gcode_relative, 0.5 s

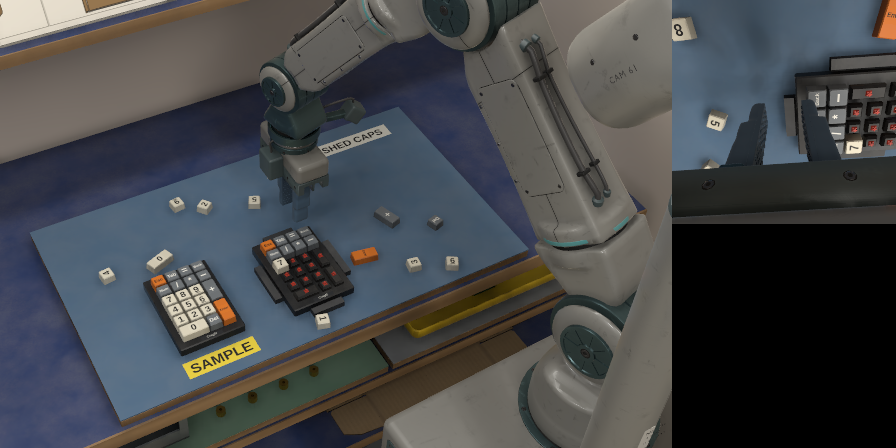R 540 126 70, 1 0 -100, -100 2 -1, 28. Camera -366 642 1104, 58 -38 -72, -52 -85 3

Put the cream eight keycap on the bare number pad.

G91 G1 X69.5 Y-59.8 Z-9.3 A0.2 B0.1 C1.1 S28.0
